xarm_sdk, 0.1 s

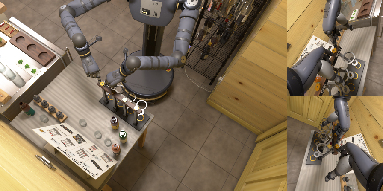R 574 -194 288, 1 0 -100, 70 72 0, 69, tips 15 -12 123, 12 100 125, 6 43 74, -10 40 66, -21 39 60. L 599 -76 287, 0 0 -100, -48 88 0, 69, tips 15 12 123, 14 -99 126, 6 -44 74, -10 -40 66, -21 -39 60. Base. Camera 1161 194 1463, -41 -7 -91, -26 96 4
right.set_servo_cartesian([574.3, -194.5, 288.1, 179.8, 0.4, 135.8])
right.set_gripper_position(612)
right.move_thumb(15.3, -12.3, 123.0)
right.move_index(11.6, 100.1, 125.0)
right.move_middle(5.9, 43.5, 74.4)
right.move_ring(-9.6, 40.3, 66.1)
right.move_little(-21.1, 38.8, 59.9)
left.set_servo_cartesian([599.2, -76.2, 286.9, 179.7, 0.1, -151.2])
left.set_gripper_position(608)
left.move_thumb(15.1, 12.2, 123.0)
left.move_index(14.5, -99.3, 125.7)
left.move_middle(6.3, -43.7, 74.2)
left.move_ring(-10.0, -40.0, 66.3)
left.move_little(-21.0, -38.7, 60.0)
base.move(0.0, 0.0, 0.0)

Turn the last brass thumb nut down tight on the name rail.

right.set_servo_cartesian([567.1, -180.1, 286.9, 179.9, 0.1, 136.7])
right.set_gripper_position(631)
right.move_thumb(15.3, -12.4, 123.3)
right.move_index(16.9, 105.4, 124.3)
right.move_middle(5.8, 43.7, 73.8)
right.move_ring(-9.7, 40.3, 66.2)
right.move_little(-21.6, 38.9, 59.3)
left.set_servo_cartesian([604.9, -90.4, 286.7, 180.0, 0.1, -151.3])
left.set_gripper_position(655)
left.move_thumb(15.0, 12.0, 123.1)
left.move_index(14.3, -110.4, 122.1)
left.move_middle(6.3, -43.8, 75.0)
left.move_ring(-10.1, -40.0, 66.2)
left.move_little(-21.0, -38.5, 60.3)
